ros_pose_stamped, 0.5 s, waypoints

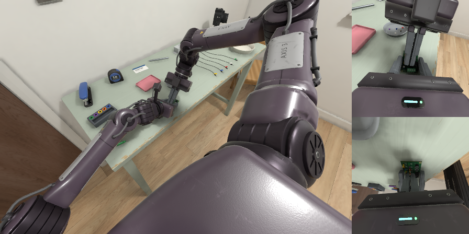R 453 -368 24, -6 61 -79, -95 -27 -14, 2. L 450 -368 15, 23 -82 -53, -96 -27 0, 44. Camera 106 -56 502, 43 -44 -79, -71 -71 0
right_pose: {position: {x: 0.4530, y: -0.3682, z: 0.0237}, orientation: {x: -0.767, y: 0.553, z: 0.214, w: 0.245}}
right_gripper: {position: 0.0023}
left_pose: {position: {x: 0.4505, y: -0.3684, z: 0.0148}, orientation: {x: 0.698, y: -0.527, z: 0.386, w: 0.292}}
left_gripper: {position: 0.0440}

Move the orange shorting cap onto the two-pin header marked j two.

right_pose: {position: {x: 0.4550, y: -0.3677, z: 0.0247}, orientation: {x: -0.760, y: 0.568, z: 0.243, w: 0.202}}
right_gripper: {position: 0.0001}
left_pose: {position: {x: 0.4524, y: -0.3670, z: 0.0090}, orientation: {x: 0.702, y: -0.528, z: 0.382, w: 0.287}}
left_gripper: {position: 0.0341}
